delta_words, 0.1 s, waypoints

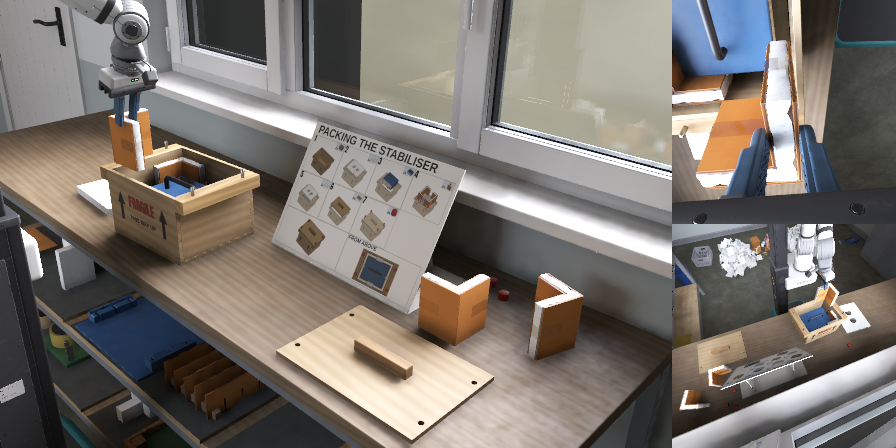R -459 466 1492, -21 96 20, -67 0 -74, 23. Base. Camera 758, 0 44 90, 100 -1 0

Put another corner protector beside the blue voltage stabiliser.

R down 50 tipaway 0 close 23 B500500500
